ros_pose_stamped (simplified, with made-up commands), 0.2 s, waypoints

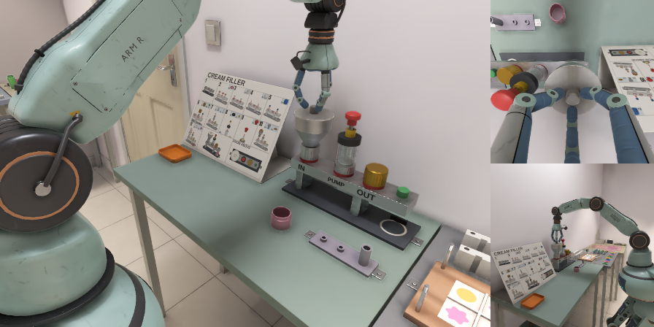R 576 -228 268, 1 -1 -100, 79 61 0, 29, tips 0 -22 147, 19 11 147, -20 11 146. Base. Camera -219 -379 519, 81 35 -48, 40 -92 0
pose: {position: {x: 0.5761, y: -0.2278, z: 0.2684}, orientation: {x: 0.442, y: 0.897, z: -0.002, w: 0.004}}
gripper: {position: 0.0292}
thumb: {thumb_x: 0.0000, thumb_y: -0.0223, thumb_z: 0.1466}
index: {index_x: 0.0194, index_y: 0.0114, index_z: 0.1467}
middle: {middle_x: -0.0198, middle_y: 0.0113, middle_z: 0.1464}
base: {forward: 0.0000, left: 0.0000, turn_left: 0.000}

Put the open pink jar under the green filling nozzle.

pose: {position: {x: 0.5488, y: -0.2250, z: 0.2881}, orientation: {x: 0.445, y: 0.895, z: -0.002, w: 0.004}}
gripper: {position: 0.0499}
thumb: {thumb_x: 0.0000, thumb_y: -0.0364, thumb_z: 0.1466}
index: {index_x: 0.0317, index_y: 0.0182, index_z: 0.1469}
middle: {middle_x: -0.0321, middle_y: 0.0187, middle_z: 0.1465}
base: {forward: -0.0001, left: 0.0001, turn_left: 0.000}
